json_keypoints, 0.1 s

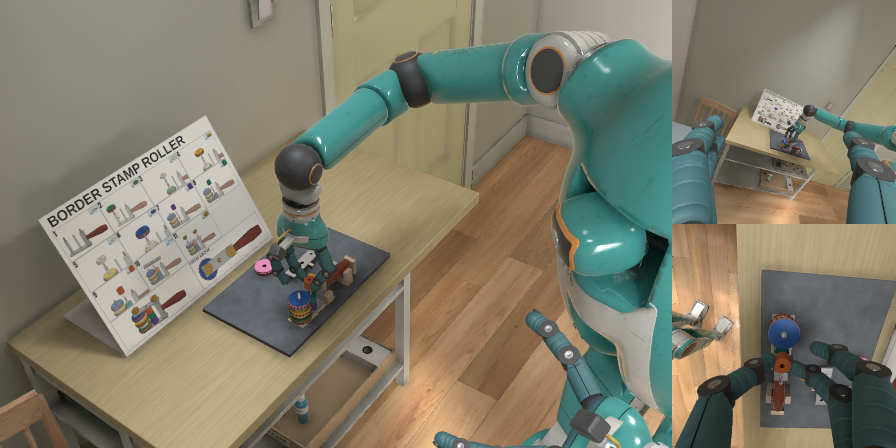R 411 -385 82, 2 -2 -100, 64 -77 3, 24, tips 0 -17 145, 12 36 146, -12 12 147. L 389 162 392, 38 -92 -7, -83 -37 43, 126, tips 0 75 145, 12 -74 147, -12 -74 147. Base. Camera 689 583 993, -26 -74 -62, -93 37 -5
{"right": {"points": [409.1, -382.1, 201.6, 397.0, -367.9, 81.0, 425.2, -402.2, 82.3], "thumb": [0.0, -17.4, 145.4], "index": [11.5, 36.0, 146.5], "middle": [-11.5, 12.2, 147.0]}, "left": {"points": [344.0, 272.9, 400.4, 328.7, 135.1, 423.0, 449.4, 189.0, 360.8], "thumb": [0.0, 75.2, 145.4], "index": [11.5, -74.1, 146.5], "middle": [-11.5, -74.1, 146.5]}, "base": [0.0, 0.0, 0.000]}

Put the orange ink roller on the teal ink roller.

{"right": {"points": [409.5, -383.0, 198.8, 402.2, -374.6, 78.4, 420.9, -397.4, 79.3], "thumb": [0.0, -13.4, 144.0], "index": [11.5, 35.5, 146.1], "middle": [-11.5, 6.7, 145.5]}, "left": {"points": [343.9, 272.9, 400.4, 328.6, 135.1, 423.0, 449.4, 189.0, 360.8]}, "base": [0.0, 0.1, 0.000]}
